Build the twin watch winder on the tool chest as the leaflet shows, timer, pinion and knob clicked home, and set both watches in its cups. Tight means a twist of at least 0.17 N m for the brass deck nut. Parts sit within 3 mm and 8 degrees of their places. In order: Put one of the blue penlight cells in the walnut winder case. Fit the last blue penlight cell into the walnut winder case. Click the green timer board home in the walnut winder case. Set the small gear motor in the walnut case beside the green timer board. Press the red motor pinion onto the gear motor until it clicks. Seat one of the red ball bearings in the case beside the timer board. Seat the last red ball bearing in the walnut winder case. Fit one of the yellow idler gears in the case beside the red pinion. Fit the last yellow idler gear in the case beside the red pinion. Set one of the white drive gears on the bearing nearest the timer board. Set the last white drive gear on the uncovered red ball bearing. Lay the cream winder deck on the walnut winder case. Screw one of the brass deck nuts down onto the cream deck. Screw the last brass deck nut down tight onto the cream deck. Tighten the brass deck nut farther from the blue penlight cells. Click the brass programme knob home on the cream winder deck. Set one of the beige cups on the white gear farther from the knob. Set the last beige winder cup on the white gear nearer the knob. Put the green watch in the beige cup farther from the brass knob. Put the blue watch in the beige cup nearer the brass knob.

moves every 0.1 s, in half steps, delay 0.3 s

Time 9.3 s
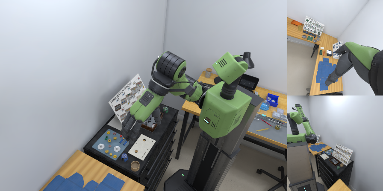C540 R502625361500600500422500437096t515488623i521606624m504606625r487607622e542628424

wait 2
Rm500497500
Ri498500500m500480498r500487501
Ri496500500m501453483r500460494
Ri495500500m502444459r502439468
Rm502460454r503449451
Ri498500500m501484467r503475453
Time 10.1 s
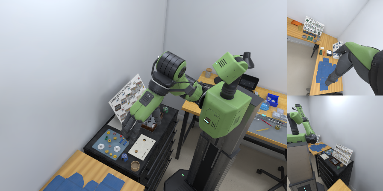C540 R502625361500600500422500437096t515488623i520606624m504593624r487599622e542628424

hold
Rm500500496r500500491
Rt500501500i500498500r500500497
R485496511498504498500t500510501i500490501
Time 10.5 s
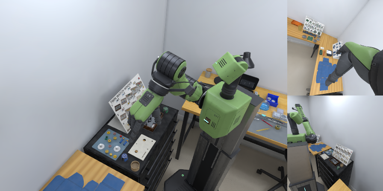C540 R502625361500600500422500437071t515488623i516604624m506544579r490540576e542628424

R464492527496508496500t500513501i500488501
R450490540493514493500t500515501i500485501
R450494542491520489500t500513500i500486500
R467510529495524484500t500513500i500487500
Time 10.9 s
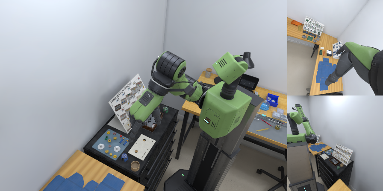C540 R500625362501600499421500438062t515494624i516598625m506544575r490540566e541627426

R489530513502524480500t500513500i500488500
R504546504510516479500t500512500i500488500
R506560504518508479500t500510500i500488500
R495566510523496484500t500509500i500490500
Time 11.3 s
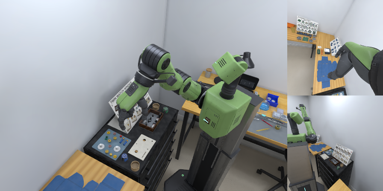C540 R491625370510599494413506451037t515510624i516581625m506544575r490540566e537626429

R488562519525484488500t500509500i499496500
R482554523521476492500t500499500
R476552520519472494500t501508498i501490498m500500498r500501499
R466556521517470493500t500503500i500498500m500500499r500501500
